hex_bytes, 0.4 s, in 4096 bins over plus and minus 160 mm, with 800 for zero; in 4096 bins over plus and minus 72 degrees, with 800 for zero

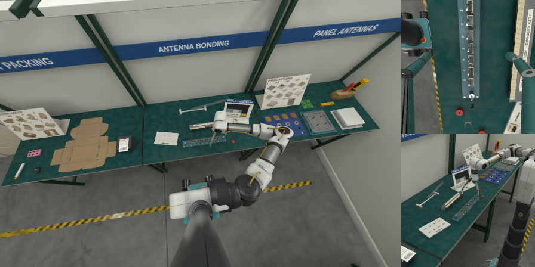R 112 1054 452, -6 100 -3, 39 5 92, 175, tips 0 -97 200, 84 48 200, -84 48 199. Base. Camera 1160, 0 91 41, 100 0 0

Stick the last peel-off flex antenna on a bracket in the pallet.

8A478A8268C988B86717E80089C8017757AF80188B7AF801800800800
